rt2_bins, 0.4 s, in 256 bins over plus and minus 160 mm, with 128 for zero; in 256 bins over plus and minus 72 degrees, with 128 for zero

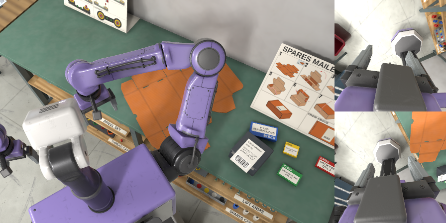R 343 -107 277, 0 0 -100, 0 -100 0, 94. L 397 204 145, 0 0 -100, -34 -94 0, 94. Base. Camera -197 -66 1131, 43 -24 -87, -52 -85 -3

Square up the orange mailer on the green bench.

0 128 128 128 128 128 128 0 128 128 128 128 128 128 0 165 125 112
